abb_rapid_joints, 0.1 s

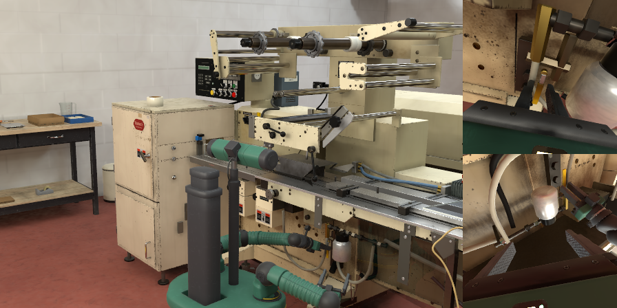R joints 83 94 42 122 -96 -72 -27, 503 -249 481, 81 31 50, -35 94 0, 110. L joints 24 98 98 101 19 -76 75, 707 -19 505, 92 -8 -38, -8 -100 2, 27. Torso joints 98. Base. Camera -1600 -1816 1622, 65 73 -20, 75 -66 0
T_ROB_R: MoveAbsJ [82.9,93.9,42.2,122.3,-95.6,-72.4,-26.6], vmax, fine, tool0;
T_ROB_R: g_MoveTo 109.7;
T_ROB_L: MoveAbsJ [24.1,98.1,97.9,101.0,18.8,-76.2,75.1], vmax, fine, tool0;
T_ROB_L: g_MoveTo 27.3;
Set_torso [98.1];
Set_base [0.0,0.0,0.0];

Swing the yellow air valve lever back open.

T_ROB_R: MoveAbsJ [82.9,93.8,42.2,122.4,-95.5,-72.4,-26.7], vmax, fine, tool0;
T_ROB_R: g_MoveTo 110.0;
T_ROB_L: MoveAbsJ [25.1,98.3,98.6,105.3,19.0,-79.7,74.5], vmax, fine, tool0;
T_ROB_L: g_MoveTo 46.6;
Set_base [-0.1,0.0,0.0];
